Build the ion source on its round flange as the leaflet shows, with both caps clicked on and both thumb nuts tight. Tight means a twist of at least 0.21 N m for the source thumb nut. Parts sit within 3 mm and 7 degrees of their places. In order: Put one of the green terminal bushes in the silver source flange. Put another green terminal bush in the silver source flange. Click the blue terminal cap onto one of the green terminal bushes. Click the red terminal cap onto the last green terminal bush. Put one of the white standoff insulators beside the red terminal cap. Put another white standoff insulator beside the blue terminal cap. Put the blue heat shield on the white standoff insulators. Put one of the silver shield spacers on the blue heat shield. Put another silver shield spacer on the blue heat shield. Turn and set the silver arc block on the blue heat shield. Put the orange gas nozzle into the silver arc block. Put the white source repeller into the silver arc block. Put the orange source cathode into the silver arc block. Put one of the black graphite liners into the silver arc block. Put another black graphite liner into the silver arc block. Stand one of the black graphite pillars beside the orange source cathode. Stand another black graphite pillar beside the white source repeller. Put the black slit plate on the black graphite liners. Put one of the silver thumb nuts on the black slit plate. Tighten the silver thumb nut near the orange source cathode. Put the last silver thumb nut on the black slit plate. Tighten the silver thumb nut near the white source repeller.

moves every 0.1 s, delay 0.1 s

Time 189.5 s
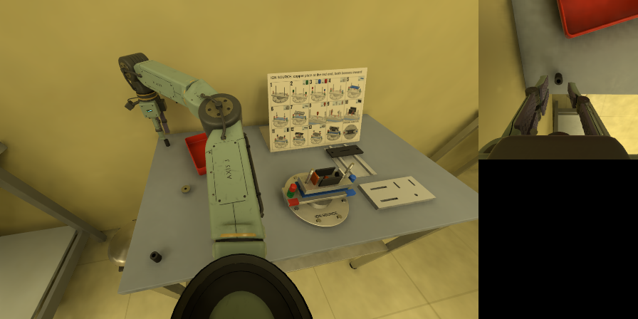C546 R418597387500600500518500402035e487548331 E502545

hold
hold
R500506499
R501511499
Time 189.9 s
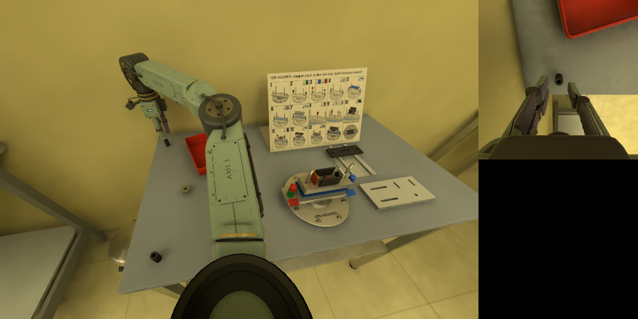C546 R418597387500600500518500402035e487548331 E502545

R501516500
R501518500
R500515500
R500509500
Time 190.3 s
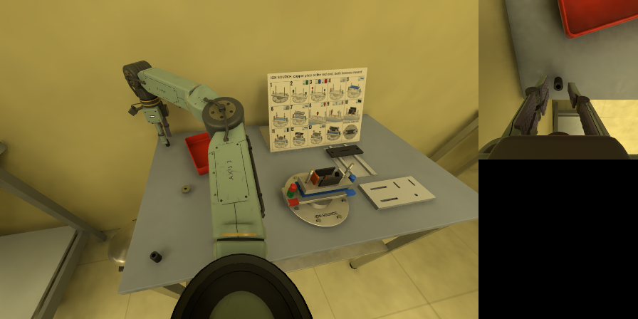C546 R418603387500600500518500402035e489551332 E502545

R500504499
R500502500
hold
R500500500500500500477
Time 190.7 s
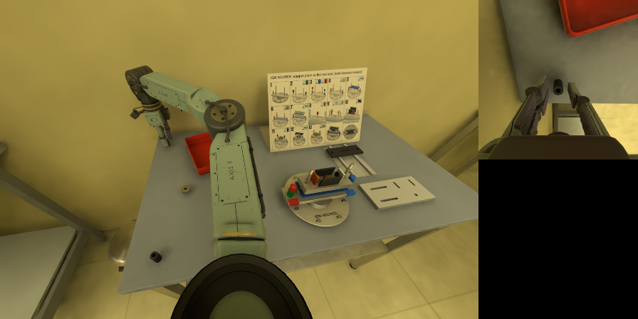C546 R418606387500600500518500402035e490552332 E502545

hold
hold
hold
hold
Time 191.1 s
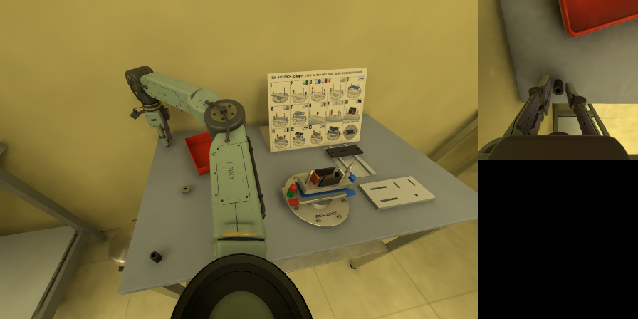C546 R418606387500600500518500402023e490552332 E502545

hold
hold
R500500500500500500495
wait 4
R501491499
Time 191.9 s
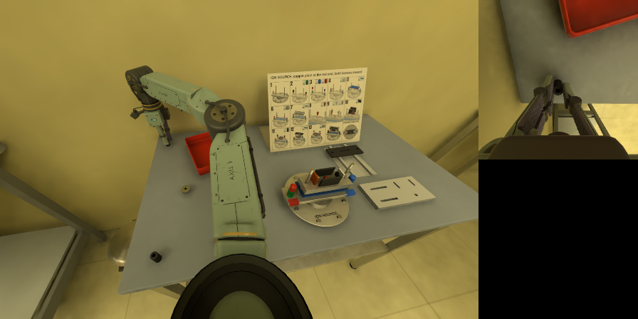C546 R418606387500600500518500402015e490552332 E502545

R505481497
R518474490500499500500
R532472483
R542475478499498500500
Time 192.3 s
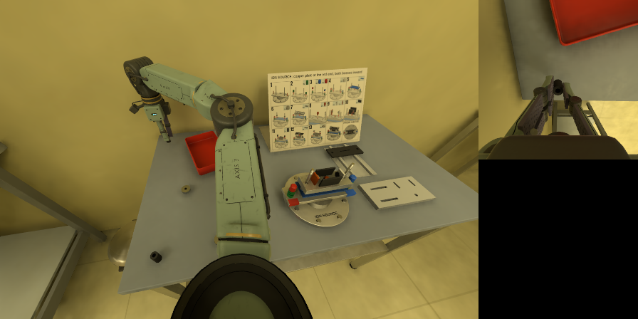C546 R423598384500600501519501402015e494548331 E502545

R546479475499497500500
R546484474
R547485474499498499500
R546486475498498499500
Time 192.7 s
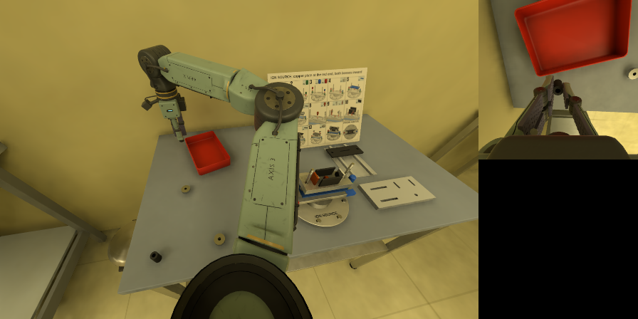C546 R443589374499600501522501402015e517541327 E502545

R547487474498498500500
R547487474499497500500
R547486474
R547486474499498500500
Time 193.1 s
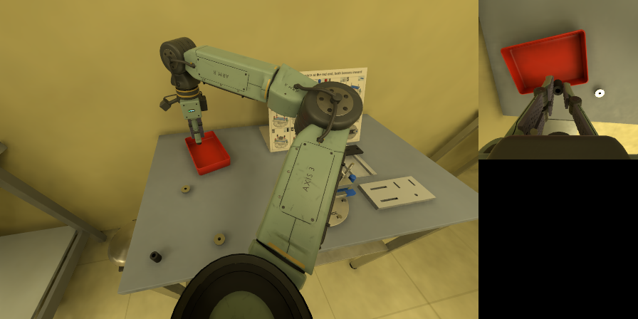C546 R463583363500600501525501403015e537537317 E502545

R548487474499498500500
R548487474498498499500
R546487475498497499500
R547487474
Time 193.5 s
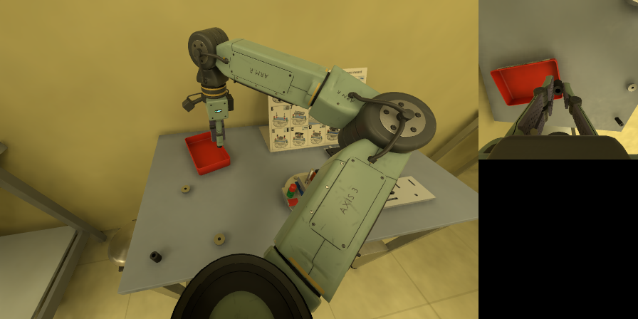C546 R484577351500600500528500404015e555536304 E502545

R547487474499498500500
R546487475499498500500
R546487475499498499500
R547487475499497499500
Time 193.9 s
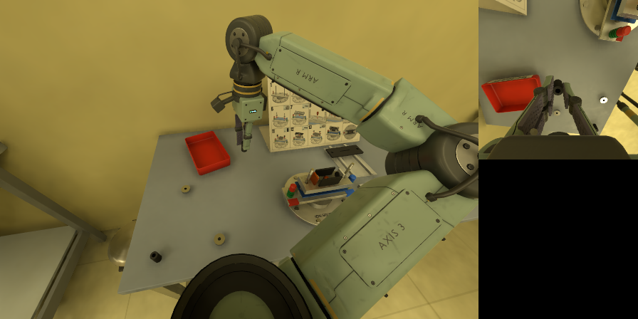C546 R504571340500600500531501405015e569538287 E502545

R547487475e520499453
R548487474499498500500e516493447
R546486474500497500500e510491448
R547487474e508494448
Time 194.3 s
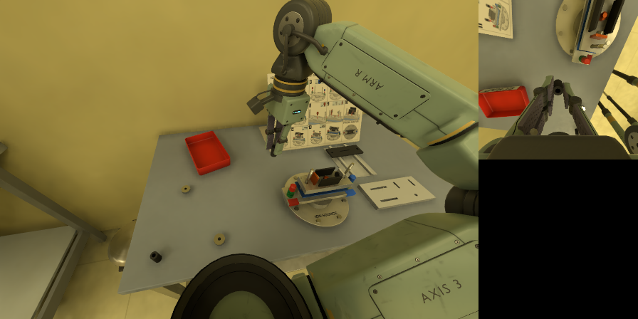C546 R524566329500600500535500406015e578539268 E502545

R545490475499498499500e504494452
R540498479499498499500e502497458
R531505484e502503470
R517508491
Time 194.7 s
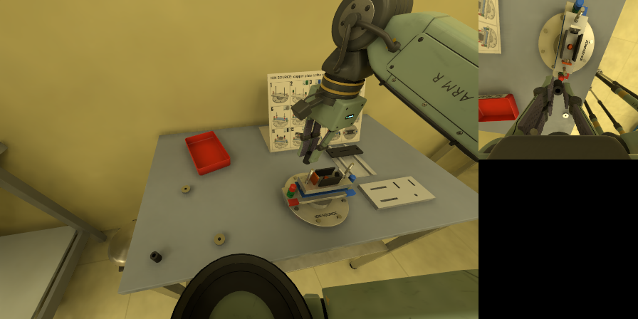C546 R542563319500600500538500407015e580537247 E502545

R506507497
hold
hold
hold
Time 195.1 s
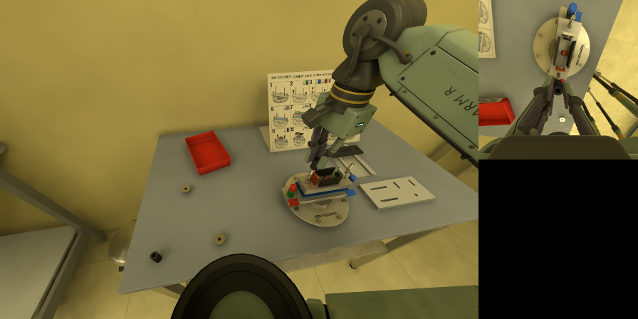C546 R545566318500600500538500407015e581539243 E502545

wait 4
R500501500499499501500
R500502500498499502500
R500504500
R499506500
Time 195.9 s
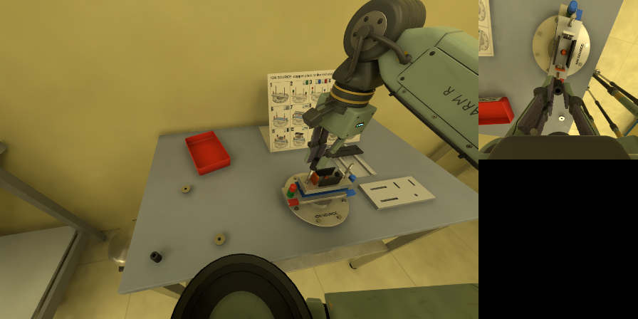C546 R545566318498600498538499408015e581540243 E502545

R499508500e499498496
R500509500e498495493
R500508500e497494493
R500507500e497495494
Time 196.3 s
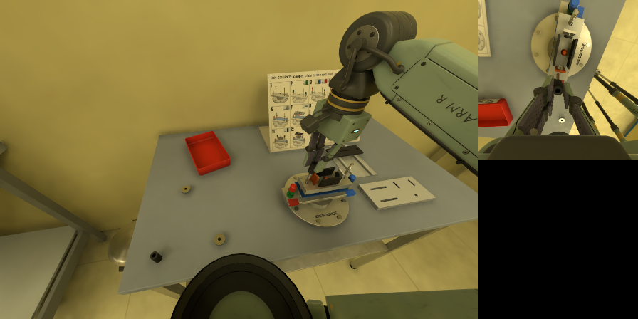C546 R545570318499600498538498408015e581539242 E502545

R500505500e499498496
R500505500e500500498
hold
hold
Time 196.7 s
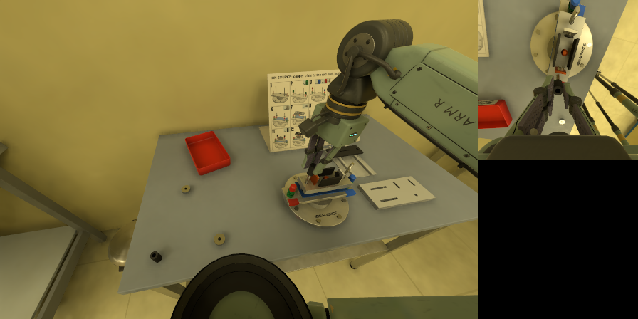C546 R545571318499600498538499408015e581538240 E502545

R501503500
R501503501
hold
hold
R500503501
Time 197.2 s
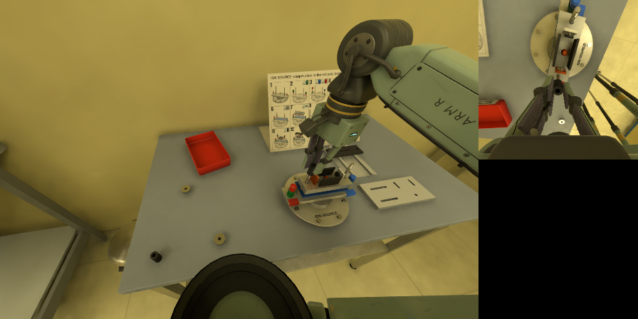C546 R545571318498600498538499408015e581538240 E502545

hold
R499500500
R499500499
hold
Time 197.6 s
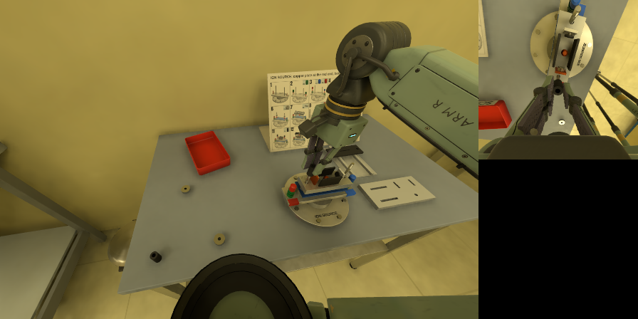C546 R545572318499600498538499408015e581538240 E502545

R500500499
R501500500
hold
R501500501
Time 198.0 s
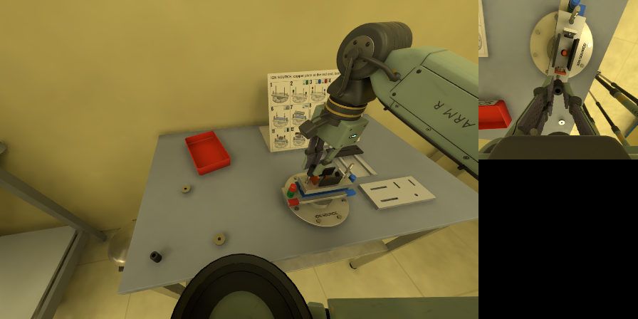C546 R545572318498600498538499408015e581538240 E502545

hold
hold
R499500500
hold
hold
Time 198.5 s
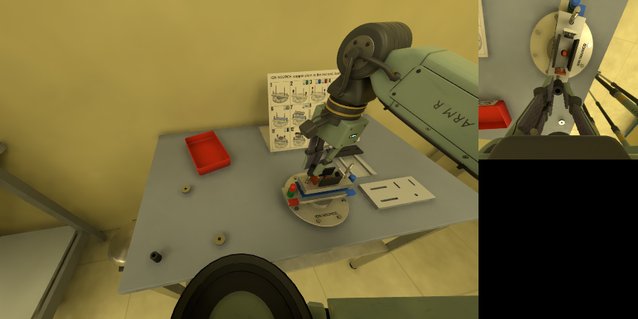C546 R545572318498600498538499408015e581538240 E502545

hold
R500508500
R500516500
R500518500
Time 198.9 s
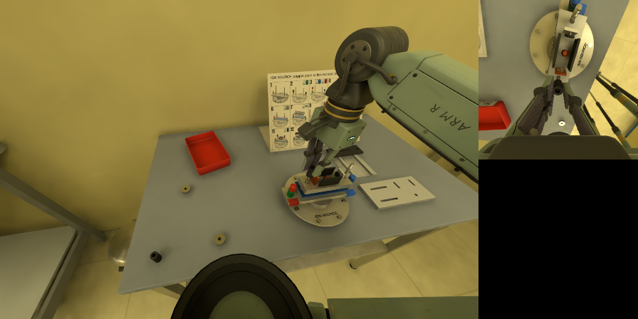C546 R545574318499600498538499408015e581539240 E502545

R500515500
R500512500
R500509500
R500505500
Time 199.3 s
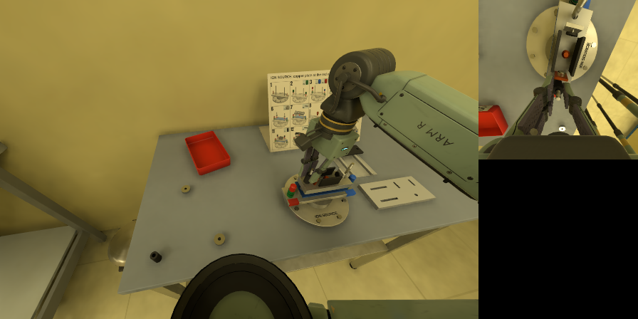C546 R545580318498600498538499408015e582542240 E502545

hold
hold
R500501500500500500510
hold
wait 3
